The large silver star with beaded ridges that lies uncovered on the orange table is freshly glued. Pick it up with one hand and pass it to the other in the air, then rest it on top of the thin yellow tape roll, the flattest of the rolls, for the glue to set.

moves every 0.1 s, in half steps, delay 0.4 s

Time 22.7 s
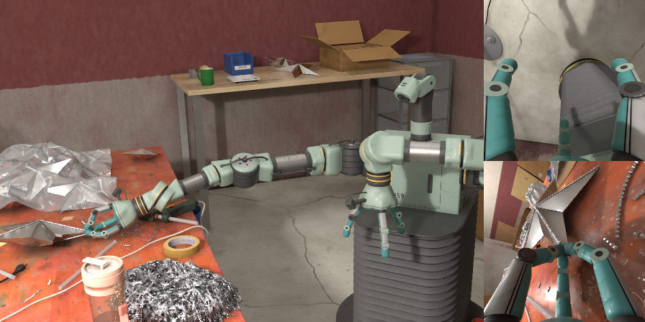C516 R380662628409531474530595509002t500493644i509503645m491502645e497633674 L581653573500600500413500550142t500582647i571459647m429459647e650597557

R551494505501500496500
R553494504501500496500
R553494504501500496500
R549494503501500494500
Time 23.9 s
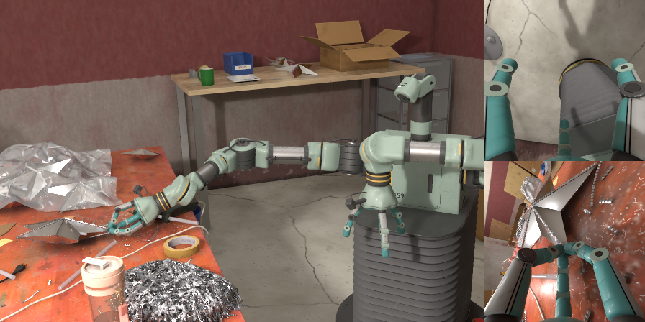C516 R397661629410536475535593510002t500493644i509503645m491502645e496627696 L581653573500600500413500550142t500582647i571459647m429459647e650597557

hold
R500496500
R498496500
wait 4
R502496500t500500499i494498496m507499496
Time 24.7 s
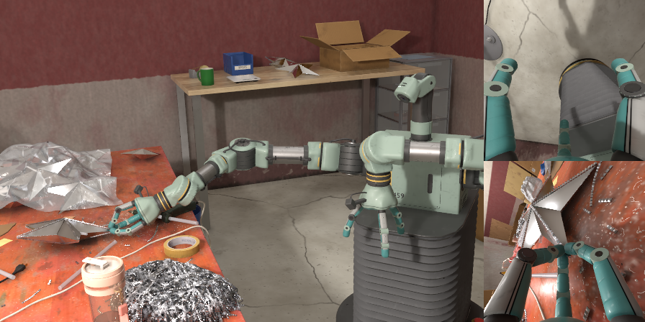C516 R396661629410536475535593510002t500493644i509503645m491502645e496627696 L581653573500600500413500550142t500582647i571459647m429459647e650597557

R498496500t500489502i504504500m496505500
R490494499498502500500t500476503i517512501m483513502
R482492499496502503500t500474503i522514502m478515503
R475490498494502503500t500482501m482511502
R473488498494504503500
R471488498494504503500
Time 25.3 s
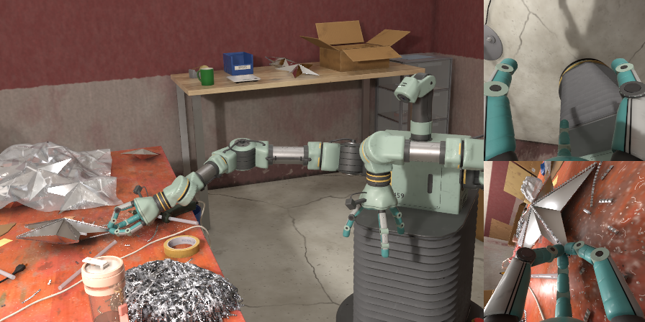C516 R396661629410536475535593510009t500486645i510505645m490505644e496627695 L581653573500600500413500550142t500582647i571459647m429459647e650597557

R471490496494504503500i502501500
R471490496494504503500
R471490494495504505500
R473490494495504505500
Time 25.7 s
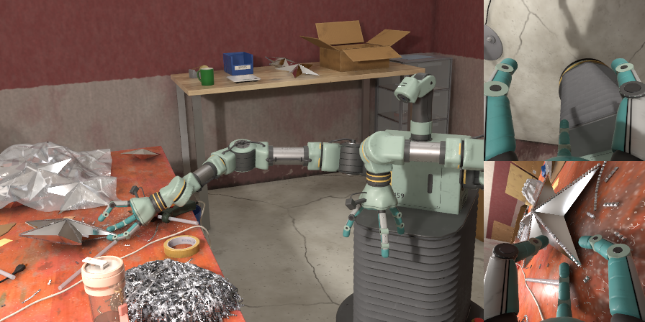C516 R392660629410535475534594508055t500464647i530517647m469518647e496628691 L581653573500600500413500550142t500582647i571459647m429459647e650597557

R473492494495504505500
R473494494494504503500
R473496492494504503500
R475496492494504503500
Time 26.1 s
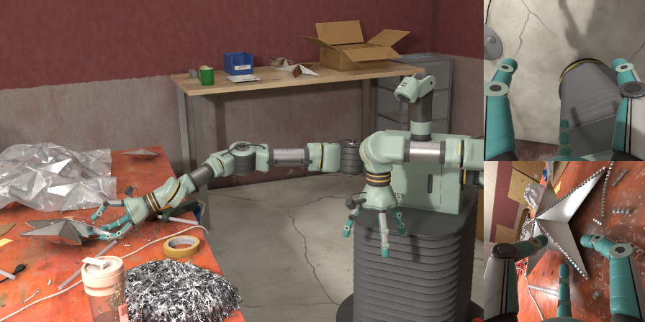C516 R387660628409533476533594504057t500463647i532518647m469518647e496629685 L581653573500600500413500550142t500582647i571459647m429459647e650597557

R476496491495504505500
R485494494495502505500
hold
R502494500
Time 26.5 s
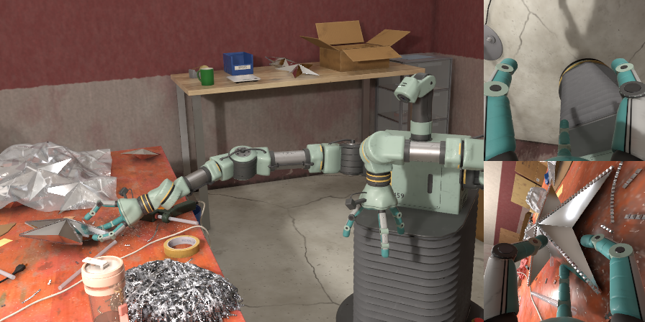C516 R382659627408531477532595501057t500463647i532518647m469518647e497631676 L581653573500600500413500550142t500582647i571459647m429459647e650597557

hold
hold
hold
hold
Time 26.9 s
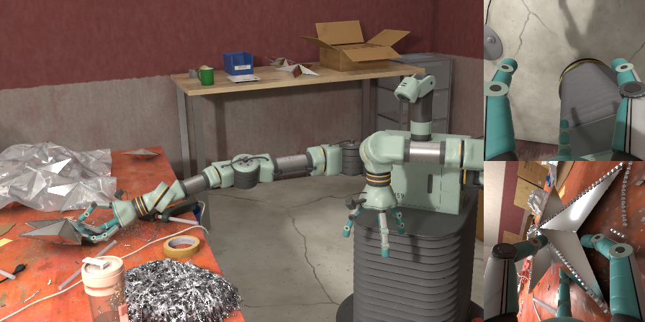C516 R379659626407529477530595498057t500463647i532518647m469518647e498635668 L581653573500600500413500550142t500582647i571459647m429459647e650597557

hold
R507498503t500505500i495497500m505497500
R507500503
Rt500505500m505497500
Rt500502499i497498499m503498499
Rt500507498i491495497m510495497
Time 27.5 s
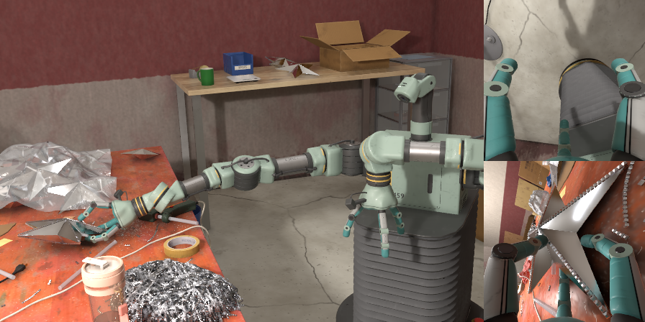C516 R379659625407529477530595498057t500463647i532518647m469518647e498635668 L581653573500600500413500550142t500582647i571459647m429459647e650597557

Rt500512496i485491494m516491494
Rt500514495i483490493m517490492
Ri485491494m515491493
Rt500514496
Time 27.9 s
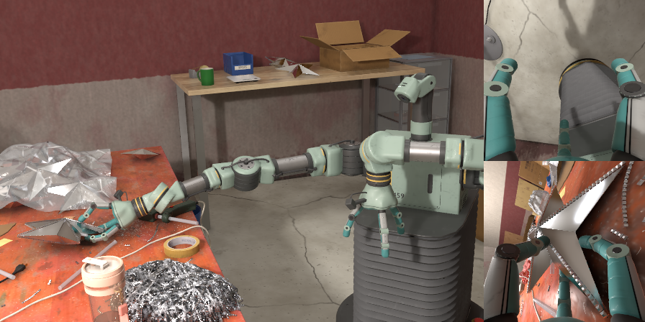C516 R379660626407528477530595498050t500466647i529516647m472516647e498635667 L581653573500600500413500550142t500582647i571459647m429459647e650597557

R508498501t500513496i487492494
Rm514491494
hold
R508496503 L498496502500500502500t500496500i496502500m504502500
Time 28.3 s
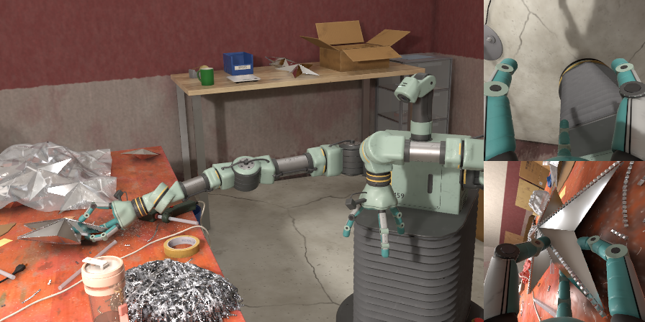C516 R379660626407528477529596498045t500468646i526515646m474515646e498635667 L581653573500600500413500550142t500582647i571459647m429459647e650597557

R508484503500500500500 L481494505503496510500t500488500i489506500m511506500
R512468502498498502500 L457492510507492517500t500488500i490506500m510506500
R520446501498494502500i488491495m514491494 L430488516510488529500t500490500i491506500m509506500
R531428502496492501500 L410484521511486537500t500494500i491506500m509506500
R551414501496486501500 L401478525514484542500t500495500i490505500m510505500
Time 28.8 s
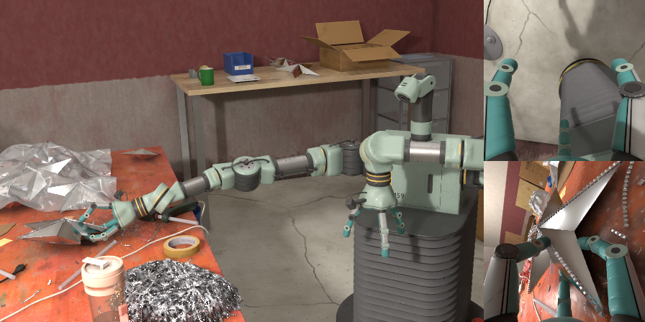C516 R379660626407528477529596498045t500468646i526515646m474515646e498635667 L581653573500600500413500550142t500579647i568461647m432461647e650597557

R572408497496482499500 L397474525515482546500t500495500i490505500m510505500
R592414495496478499500 L395470526515482548500t500494500i490505500m510505500
R608422492496476499500i490494496m510492495 L397468527515482548500t500492500i490506500m510506500
R618436489496474499500 L399466529515482550500t500492500i490506500m510506500
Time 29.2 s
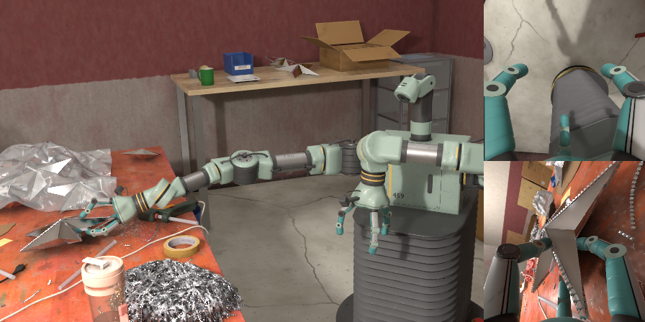C516 R381653625407527475528596498039t500471645i524512645m477513645e497628678 L570651576486599505412485544113t500566647i555469647m445469647e646601556

R622444488496472499500 L401464531515482550500t500491500i490506500m510506500
R626454488496470499500 L405460530515484550500t500492500i491505500m509505500
R628458489498468498500 L408458532514484551500t500492500i496503500m504503500
R630464489498466500500 L412454531514484551500t500489500i497502500m503502500
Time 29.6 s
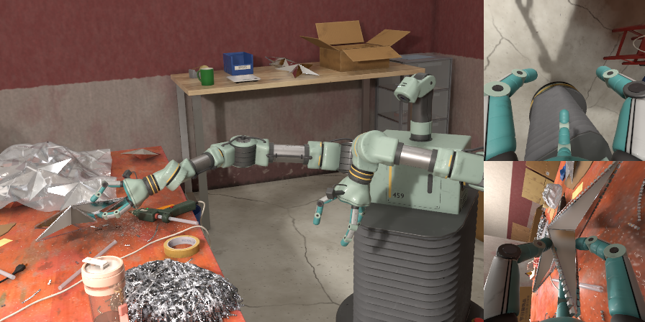C516 R393640625410527465529596498038t500471645i524512645m477513645e497622698 L553647580462592510414461534089t500558647i543475647m457475647e642608556

R630468489500466500500 L414452531514484551500t500496500
R629470487500464500500m509492496 L416450533515486550500t500492498i486508496m514508496e465564509
R629470487500464500500 L418448532516486552500t500496500i499501500m501501500
R628470489500462500500 L422446534516486552500t500491498i491505497m509505497
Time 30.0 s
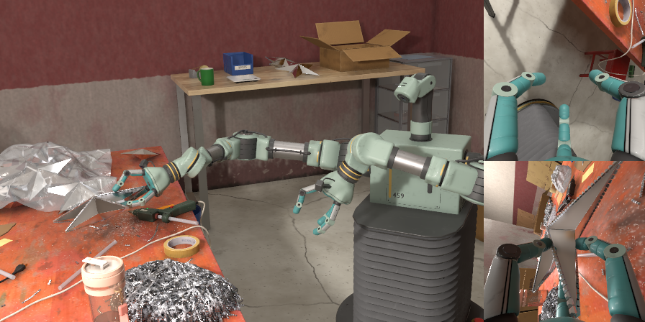C516 R412634623417527451530595501038t500471645i524512645m477512645e499624712 L538641584439579512425438523068t500547647i534480647m466480647e637615556

R628468489500460500500 L424444533514486553500t500498500i506497501m494497501
R626468490500458500500 L426440535514486551500i505497501m495497501
R622466490500456502500 L428440533514486551500t500502501
R612466492503456504500 L432440532513488549500
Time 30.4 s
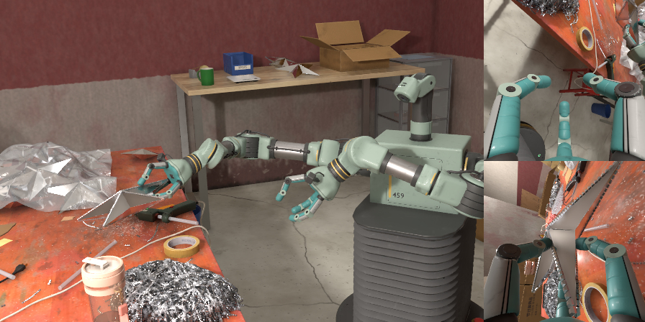C516 R431629621427527437529595506039t500471645i523512645m477512645e502628722 L524634589420559512442420512053t500539646i528484646m472484646e632623558

R602466493503458504500 L438442531513488547500
R584466494503462504500 L448448528512490541500
R568472494501468504500 L459454524511492535500
R544478498 L474468514
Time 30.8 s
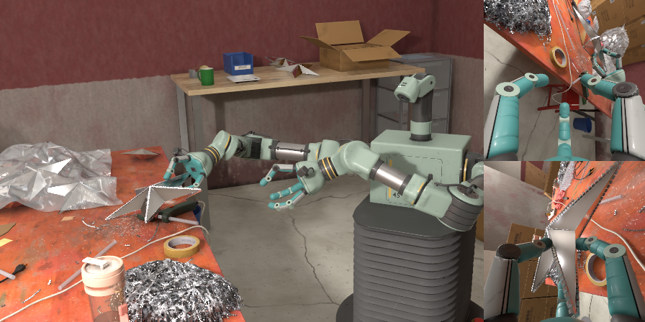C516 R450625619441527423527595513039t500471645i523512645m477512645e505631728 L512625594407536509464407502058t500537646i532482646m468482646e625632562

L487480508504498514500
hold
R506496499500498500500 L502494502
Rt500511497m509491496
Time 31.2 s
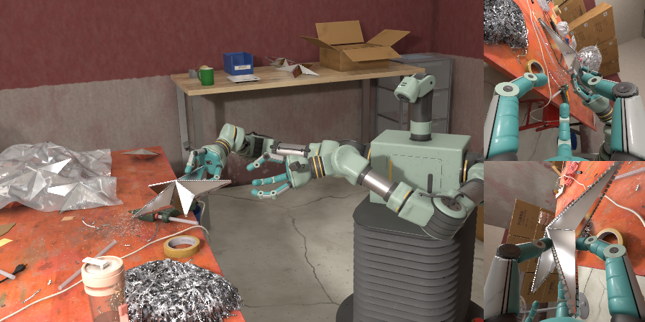C516 R463621618457527414522596519038t500471645i523512645m477512645e506633731 L503617598401516506484401495059t500537646i532482647m468482647e618639568

hold
hold
hold
Rt500511496i492494497 L504496501
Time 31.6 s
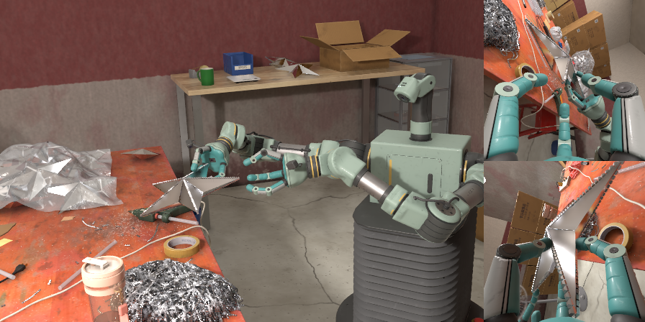C516 R465620617459526413521596519039t500471645i523512645m477512645e506633731 L502615598401512505488401494059t500537646i532482647m468482647e618640569

L506494501
hold
hold
hold
hold
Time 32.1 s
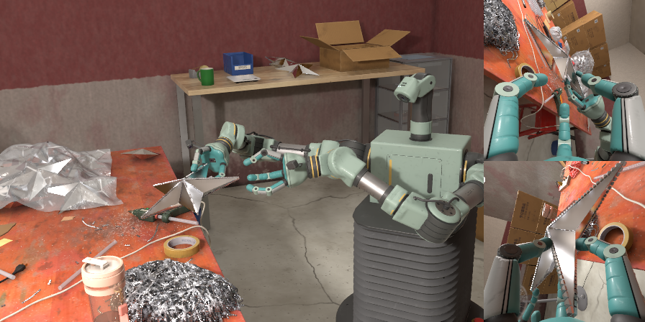C516 R465620617459527413521596519039t500471646i523512645m476512645e506633731 L502615598401512505488401494059t500537646i532482647m468482647e618640569

L502498500508500497500t500495500i496502500m504502500
L498498498516500496500
Ri493493497 L473500498517500493500t500495500i496502500m504502500
L448506502516500496500t500495500i496502500m504502500e466484533
L428508505t500495500i496502500m504502500e458468543
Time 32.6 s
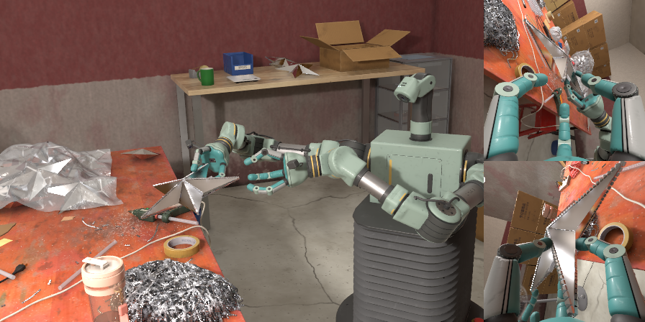C516 R465620617459527413521596519039t500471646i523512645m476512645e506633731 L503615598401512505488401493057t500536646i532482647m468482647e618640569

R502496502 L424510507t500495500i496502500m504502500e456462545
L434508506t500495500i496502500m504502500e464460544
L448504504t500495500i496503500m504503500
L468500501t500495500i496503500m504503500
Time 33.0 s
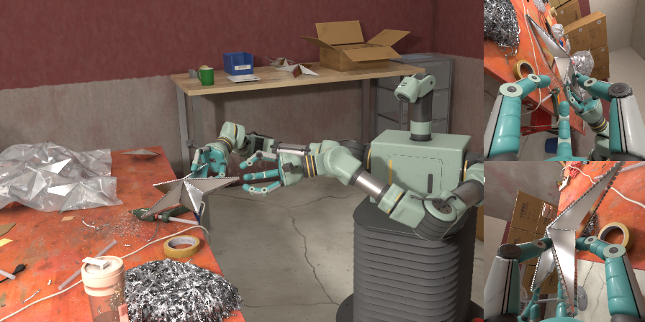C516 R465620617459527413521596519039t500471646i523512645m476512645e506633731 L496616598401514507485402485045t500529646i526485647m474485647e614638572

Lt500495500i496503500m504503500
Lt500495500i496502500m504502500
Lt500495500i496502500m504502500
Rt500512495m509492496 Lt500495500i496502500m504502500
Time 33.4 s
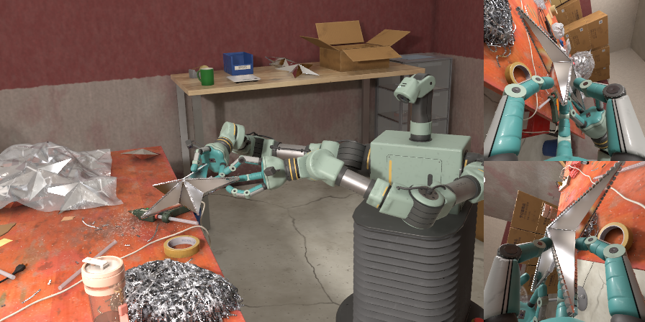C516 R465620617459527413521596519039t500471646i523512645m476511645e506633731 L487617599401514507485402484033t500523646i522488647m478488647e609632578

Lt500495500i496502500m505502500
Lt500500499i499501499m502501499
Lt500496497i492504496m507505496
Lt500491495i486508493m513508493
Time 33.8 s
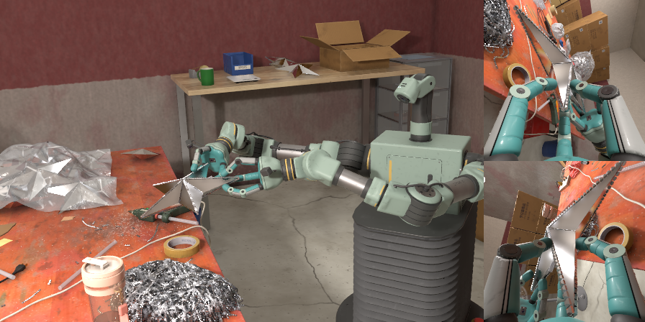C516 R465620617459527413521596519039t500471646i523512645m476511645e506633731 L486617599401514507485402484023t500517647i518490647m482490647e609632578

Lt500487494i484509491m516510491
hold
Li486509492
hold
hold
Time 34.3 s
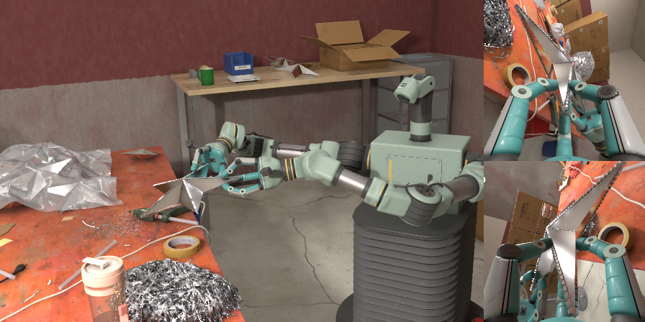C516 R465620617459527413521596519039t500471646i523512645m476512645e506633731 L486617599401514507485402484019t500516646i515491646m484490646e609632578

Rt500506498i497496499m505496498
Rt500500501i499500500m501500500
Rt500499500i501501500m499501500
Rt500498500i502501500m497501500
Rt500497499i503502500m497502500
Rt500492499i508505500m492505500
Rt500484501i516509501m485510501 Li487510492m513511492
Rt500482501i518511501m483511501
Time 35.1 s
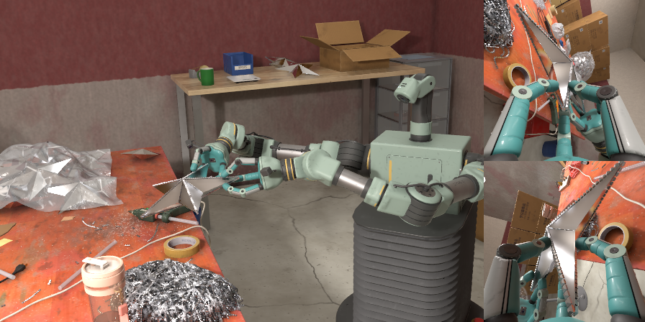C516 R465620617459527413521596519043t500469646i524513645m475513646e506633731 L486617599401514507485402484019t500516646i515491646m485490646e609632578

hold
Rm493505500
Ri503502500
hold
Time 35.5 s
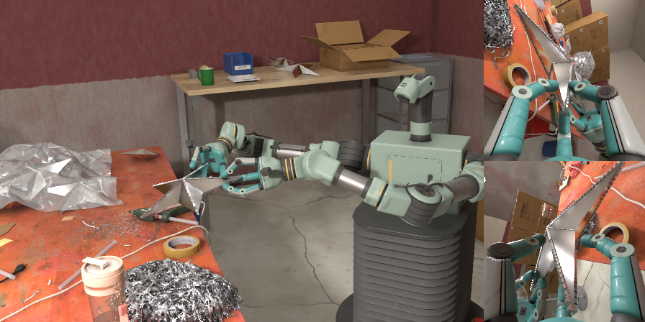C516 R465620617459527413521596519074t500453647i538521646m461521647e506633731 L486617599401514507485402484018t500516646i515491646m485491646e609632578

R508492511
R517488530
R528480554 L500504500498500502500i488511493
R540472579 L496514499495502507500
R549466598 L490530497492506513500
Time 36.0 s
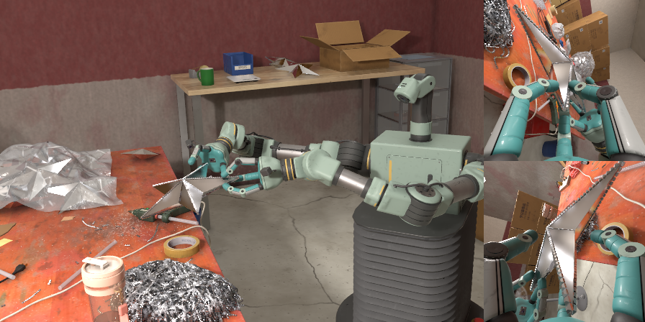C516 R465620617459527413521596519089t500448647i545526647m455526647e506633731 L486617599401514507485402484018t500516646i515491646m485491646e609632578

R555462611 L485546494489508522500
R555462613 L481558493488510526500
R552464610e537544543 L476564489486510530500
R543470587 L476562489486510528500m512512492
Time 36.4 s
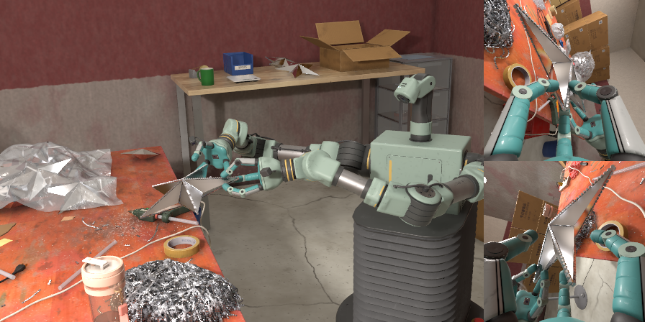C516 R468618625459526413521596519089t500448647i545526647m455526647e509637737 L485618598401513507486402486018t500516646i515491646m485491646e609634579

R528480554 L478554491486510526500
R516490526 L487540494489508520500
L493522495
hold
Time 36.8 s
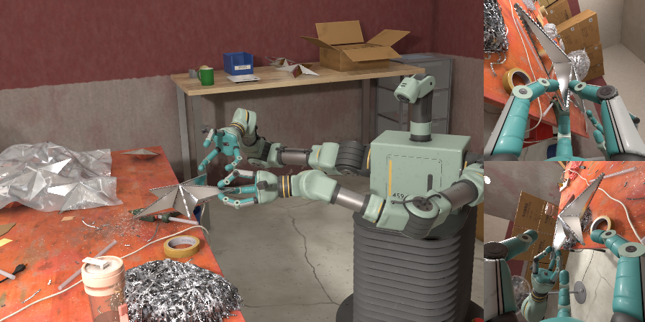C516 R476613642459526413521596519089t500448647i545526647m455526647e515644744 L482627597401501512498400492018t500516646i515491646m485491646e608645580

hold
L504498501500500502500i489511493
hold
hold
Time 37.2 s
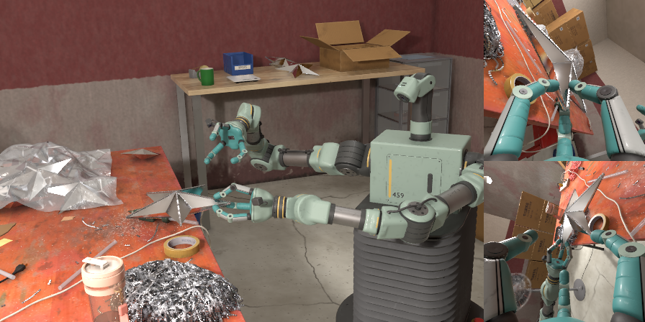C516 R478611647459527413521596519089t500448647i545526647m455526647e516646745 L479633596402492516508400498018t500516646i515491646m484492646e607645582

L505496503
hold
hold
L504518501
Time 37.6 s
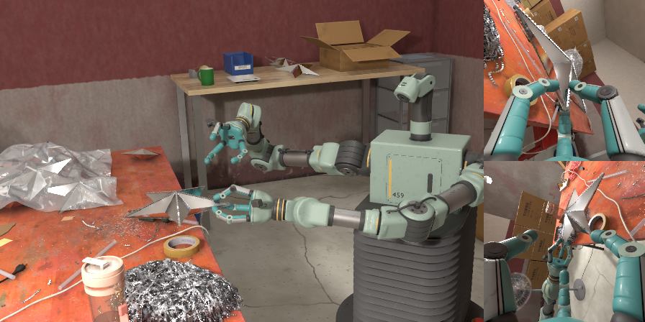C516 R478611647459527413521596519089t500448647i545526647m455526647e516646745 L479633596402491516509400498018t500516646i515491646m484492646e607646582

L504538501498500502500
L506562501
L506570501
L506570501498502502500
L506566501t500487493i490512493m511511492
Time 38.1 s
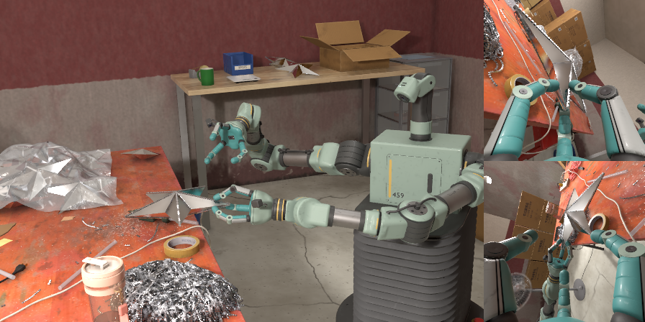C516 R478611647459527413521596519089t500448647i545526647m455526647e516645745 L479634596402491516509400498018t500516646i515491646m484492646e607647582

L504558501
L504548501
L504536501
L504526501
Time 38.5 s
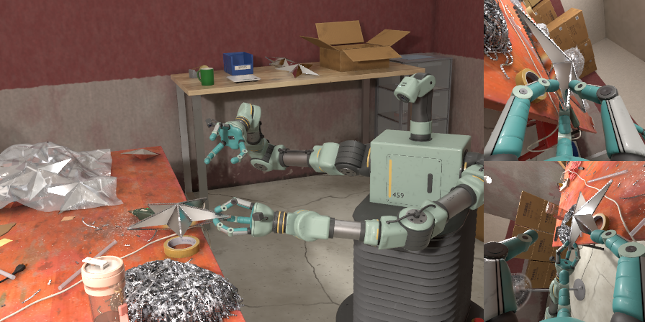C516 R478611647459527413521596519089t500448647i545526647m455526647e516645745 L479645596402490516510400499018t500516646i515492646m485492646e608653583

L504516501t500486493i490510493m510511493
hold
hold
hold
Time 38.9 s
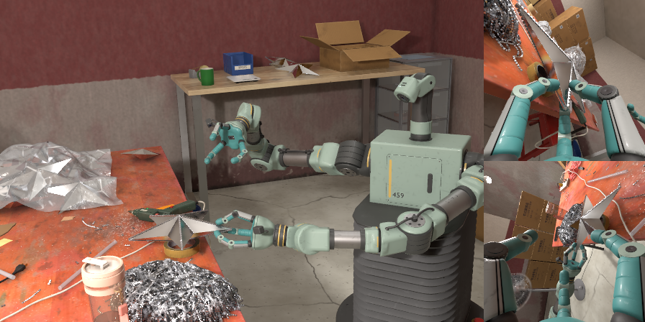C516 R478611647459527413521596519089t500448647i545526647m455526647e516645745 L479653596402490517510400499019t500517646i516493646m485492645e608656584

hold
Lm509511494
hold
hold
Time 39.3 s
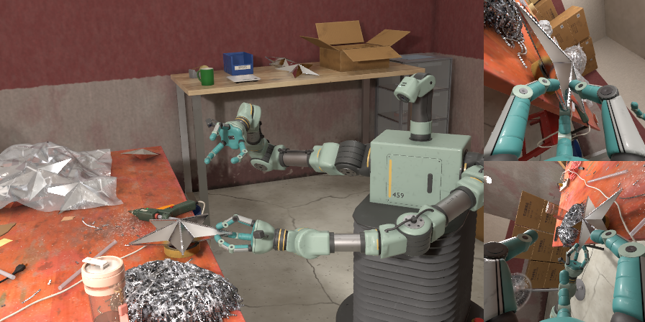C516 R478611647459527413521596519089t500448647i545526647m455526647e516645745 L479655596402490517510400499019t500517646i516493646m485492645e608656584

L505494503
hold
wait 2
Lt500489495i493508496m507508496
Lt500496499i498503499m502503499
